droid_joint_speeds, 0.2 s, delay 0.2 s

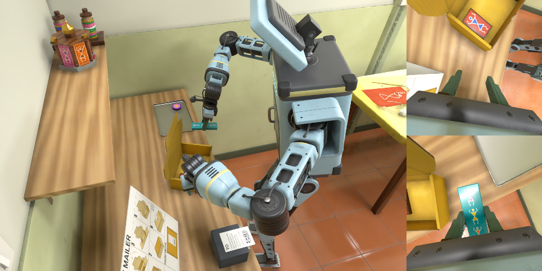R joints 98 37 -111 117 65 -68 81, 405 -142 114, 21 3 -98, 11 -99 -1, 43. L joints 87 68 -92 114 91 -68 -28, 390 296 144, 0 -27 -96, -95 -31 9, 55. Torso joints 505. Base. Camera 297 1010 1095, 7 -74 -67, -100 -9 0

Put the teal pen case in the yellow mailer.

[-0.03, -0.60, 0.10, -0.44, 0.13, -0.11, 0.30, 0.63, 0.01, 0.01, 0.01, 0.01, 0.00, 0.00, 0.01, 0.50, -0.002, 0.000, 0.000, 0.00]
